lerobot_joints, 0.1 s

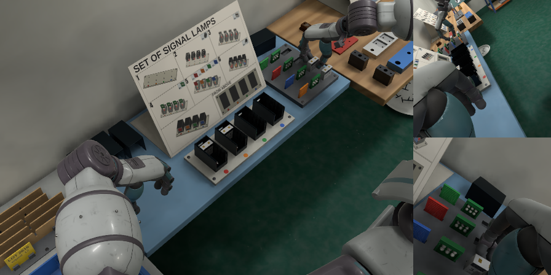R joints 75 74 -62 116 46 -56 51, 676 -387 55, 0 0 -100, 100 -1 0, 27, tips 22 34 153, 30 81 154, 6 81 155. L joints 110 77 -88 105 122 -70 -71, 597 381 166, 1 0 -100, 1 100 0, 62, tips 21 -16 153, 30 -99 155, 5 -99 155. Torso joints 440. Base. Camera 62 722 1173, 44 -44 -78, -71 -71 0
{"right_j1.pos": 74.6, "right_j2.pos": 73.8, "right_j3.pos": -62.3, "right_j4.pos": 115.6, "right_j5.pos": 46.4, "right_j6.pos": -56.3, "right_j7.pos": 50.8, "right_grip.pos": 22, "right_thumb_x.pos": 21.7, "right_thumb_y.pos": 34.4, "right_thumb_z.pos": 152.8, "right_index_x.pos": 29.6, "right_index_y.pos": 81.5, "right_index_z.pos": 154.5, "right_middle_x.pos": 6.2, "right_middle_y.pos": 81.4, "right_middle_z.pos": 154.7, "left_j1.pos": 110.0, "left_j2.pos": 77.1, "left_j3.pos": -88.4, "left_j4.pos": 104.7, "left_j5.pos": 122.0, "left_j6.pos": -70.0, "left_j7.pos": -70.8, "left_grip.pos": 52, "left_thumb_x.pos": 21.1, "left_thumb_y.pos": -16.5, "left_thumb_z.pos": 153.0, "left_index_x.pos": 29.8, "left_index_y.pos": -99.2, "left_index_z.pos": 154.8, "left_middle_x.pos": 5.4, "left_middle_y.pos": -99.0, "left_middle_z.pos": 154.6, "t1.pos": 439.7, "forward.pos": 0.0, "left.pos": 0.0, "turn_left.pos": 0.0}

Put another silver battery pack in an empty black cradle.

{"right_j1.pos": 74.7, "right_j2.pos": 73.8, "right_j3.pos": -62.3, "right_j4.pos": 115.6, "right_j5.pos": 46.4, "right_j6.pos": -56.3, "right_j7.pos": 50.8, "right_grip.pos": 15, "right_thumb_x.pos": 21.7, "right_thumb_y.pos": 38.4, "right_thumb_z.pos": 152.8, "right_index_x.pos": 29.6, "right_index_y.pos": 76.7, "right_index_z.pos": 154.5, "right_middle_x.pos": 6.2, "right_middle_y.pos": 76.9, "right_middle_z.pos": 154.7, "left_j1.pos": 110.0, "left_j2.pos": 77.1, "left_j3.pos": -88.4, "left_j4.pos": 104.7, "left_j5.pos": 122.0, "left_j6.pos": -70.0, "left_j7.pos": -70.8, "left_grip.pos": 52, "left_thumb_x.pos": 21.3, "left_thumb_y.pos": -16.5, "left_thumb_z.pos": 152.9, "left_index_x.pos": 29.7, "left_index_y.pos": -99.4, "left_index_z.pos": 154.9, "left_middle_x.pos": 5.4, "left_middle_y.pos": -99.1, "left_middle_z.pos": 154.6, "t1.pos": 439.7, "forward.pos": 0.0, "left.pos": 0.0, "turn_left.pos": 0.0}
